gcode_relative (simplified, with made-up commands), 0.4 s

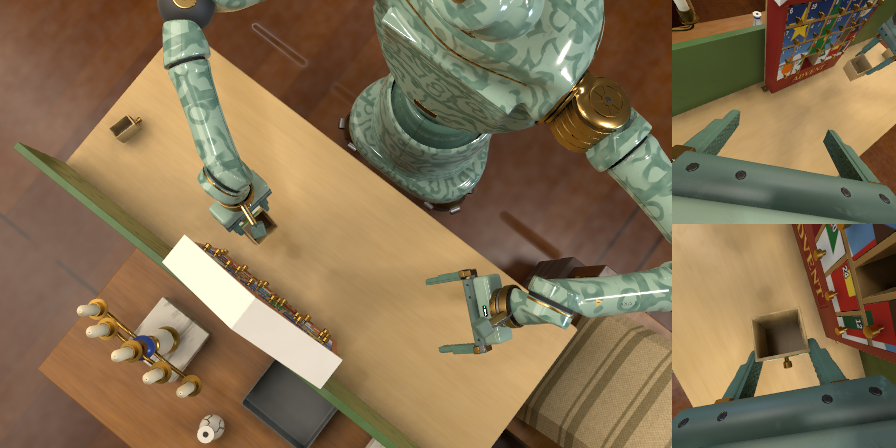R 573 -136 127, 13 20 -97, 99 -12 11, 59. L 500 261 250, 53 -47 -71, -66 -75 0, 110. Base. Camera 569 84 1335, -8 -6 -100, -62 79 0

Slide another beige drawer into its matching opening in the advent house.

T1 G91 G1 X1.5 Y58.5 Z-3.0 A8.8 B-3.8 C-36.2 S48.7
